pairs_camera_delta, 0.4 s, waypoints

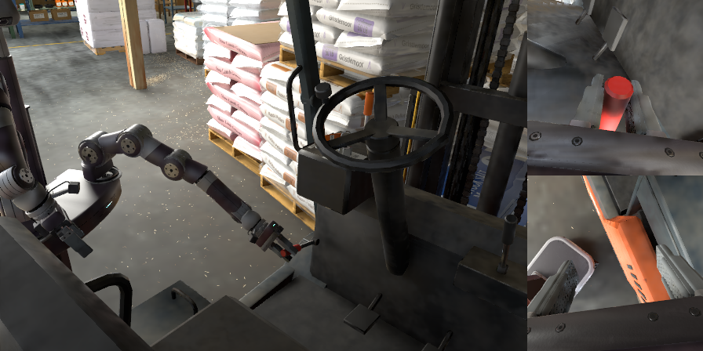R -468 172 1128, 45 70 55, 53 28 -80, 94. L 93 269 1494, 76 64 -12, -49 69 53, 29. Camera 1744, 1 -89 -46

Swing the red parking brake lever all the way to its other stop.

R: position x=+20 y=+4 z=+0 rotation rx=-4.6 ry=+1.3 rz=-1.5 grip=-36 | L: position x=-3 y=+5 z=+4 rotation rx=+1.2 ry=-0.6 rz=+1.3 grip=+40
